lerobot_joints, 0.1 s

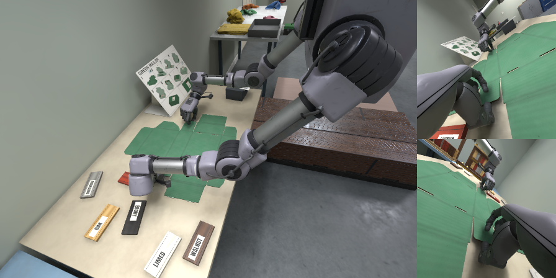R joints 32 8 55 60 -79 -86, 571 -178 7, 7 28 -96, 26 92 29, 12, tips 16 27 108, 23 65 109, 5 44 74, -11 40 66, -27 38 60. L joints 34 8 50 61 -80 -89, 576 177 8, 7 -29 -96, -23 93 -30, 11, tips 15 -28 108, 23 -65 109, 5 -44 74, -11 -40 66, -27 -38 60. Torso joints 494. Base. Camera 199 642 714, 23 -69 -68, -97 -25 -7
{"right_j1.pos": 31.6, "right_j2.pos": 7.6, "right_j3.pos": 54.7, "right_j4.pos": 60.3, "right_j5.pos": -79.1, "right_j6.pos": -85.9, "right_grip.pos": 13, "right_thumb_x.pos": 15.6, "right_thumb_y.pos": 27.4, "right_thumb_z.pos": 108.4, "right_index_x.pos": 22.6, "right_index_y.pos": 65.2, "right_index_z.pos": 109.3, "right_middle_x.pos": 5.0, "right_middle_y.pos": 43.6, "right_middle_z.pos": 74.2, "right_ring_x.pos": -11.3, "right_ring_y.pos": 40.0, "right_ring_z.pos": 65.9, "right_little_x.pos": -27.1, "right_little_y.pos": 38.0, "right_little_z.pos": 59.7, "left_j1.pos": 34.4, "left_j2.pos": 7.6, "left_j3.pos": 49.9, "left_j4.pos": 60.8, "left_j5.pos": -79.6, "left_j6.pos": -88.9, "left_grip.pos": 12, "left_thumb_x.pos": 15.2, "left_thumb_y.pos": -28.0, "left_thumb_z.pos": 108.2, "left_index_x.pos": 22.5, "left_index_y.pos": -64.7, "left_index_z.pos": 109.3, "left_middle_x.pos": 5.0, "left_middle_y.pos": -43.8, "left_middle_z.pos": 73.8, "left_ring_x.pos": -11.3, "left_ring_y.pos": -40.0, "left_ring_z.pos": 66.1, "left_little_x.pos": -27.1, "left_little_y.pos": -37.9, "left_little_z.pos": 59.9, "t1.pos": 494.4, "forward.pos": 0.0, "left.pos": 0.0, "turn_left.pos": 0.0}

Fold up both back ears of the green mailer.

{"right_j1.pos": 30.7, "right_j2.pos": 7.5, "right_j3.pos": 58.1, "right_j4.pos": 60.4, "right_j5.pos": -80.5, "right_j6.pos": -84.1, "right_grip.pos": 12, "right_thumb_x.pos": 15.6, "right_thumb_y.pos": 28.2, "right_thumb_z.pos": 108.3, "right_index_x.pos": 22.3, "right_index_y.pos": 65.4, "right_index_z.pos": 109.4, "right_middle_x.pos": 5.0, "right_middle_y.pos": 43.9, "right_middle_z.pos": 74.5, "right_ring_x.pos": -11.2, "right_ring_y.pos": 39.9, "right_ring_z.pos": 65.2, "right_little_x.pos": -27.1, "right_little_y.pos": 38.0, "right_little_z.pos": 59.8, "left_j1.pos": 34.4, "left_j2.pos": 7.4, "left_j3.pos": 50.0, "left_j4.pos": 60.7, "left_j5.pos": -79.5, "left_j6.pos": -88.8, "left_grip.pos": 11, "left_thumb_x.pos": 15.5, "left_thumb_y.pos": -28.6, "left_thumb_z.pos": 107.9, "left_index_x.pos": 22.5, "left_index_y.pos": -65.0, "left_index_z.pos": 109.6, "left_middle_x.pos": 5.0, "left_middle_y.pos": -43.8, "left_middle_z.pos": 73.7, "left_ring_x.pos": -11.2, "left_ring_y.pos": -39.9, "left_ring_z.pos": 66.0, "left_little_x.pos": -27.1, "left_little_y.pos": -37.9, "left_little_z.pos": 59.3, "t1.pos": 494.4, "forward.pos": 0.2, "left.pos": -0.1, "turn_left.pos": 0.0}
